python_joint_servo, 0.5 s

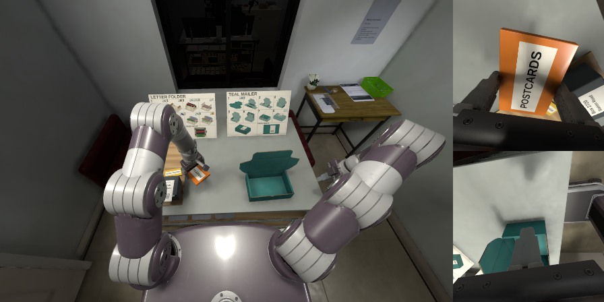R joints 51 49 5 95 25 42 -165, 366 -468 168, 14 29 -95, -99 -3 -15, 0. L joints -7 39 20 101 -8 16 56, 456 146 135, 8 3 -100, -66 75 -3, 88. Torso joints 853. Base. Camera 17 -5 871, 60 -2 -80, -4 -100 0
right.servo_j([0.898, 0.857, 0.085, 1.656, 0.441, 0.740, -2.875])
right.gripper.move(0.000)
left.servo_j([-0.127, 0.683, 0.350, 1.760, -0.137, 0.275, 0.977])
left.gripper.move(0.088)
torso.move(0.853)
base.move(0.000, 0.000, 0.000)

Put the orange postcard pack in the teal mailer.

right.servo_j([0.897, 0.857, 0.085, 1.657, 0.441, 0.739, -2.874])
left.servo_j([-0.434, 0.615, 0.424, 1.838, -0.085, 0.232, 1.460])
left.gripper.move(0.082)
